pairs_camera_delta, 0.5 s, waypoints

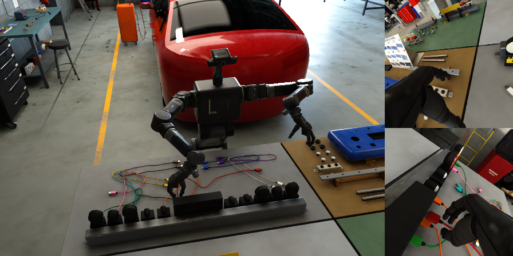R -75 338 1486, 5 90 43, -99 11 -12, 15, tips 15 31 124, 24 62 126, 6 61 126, -10 40 66, -21 40 59. L 598 70 1639, -6 89 46, -76 -34 56, 96, tips 15 12 123, 24 -105 124, 6 -106 125, -10 -40 66, -21 -39 60. Base. Camera 1191, -3 -84 -55

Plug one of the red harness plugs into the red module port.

R: position x=+1 y=+3 z=-4 grip=-15 thumb thumb_x=+0 thumb_y=+9 thumb_z=+0 index index_x=+0 index_y=-11 index_z=+0 middle middle_x=+0 middle_y=-11 middle_z=+0 ring ring_x=+0 ring_y=+0 ring_z=-1 little little_x=+0 little_y=+0 little_z=+0 | L: position x=+0 y=+0 z=+0 thumb thumb_x=+0 thumb_y=+0 thumb_z=+0 index index_x=+0 index_y=+0 index_z=+0 ring ring_x=+0 ring_y=+0 ring_z=+0 little little_x=+0 little_y=+0 little_z=+0 | base forward=+0 left=+0 turn_left=+0.0
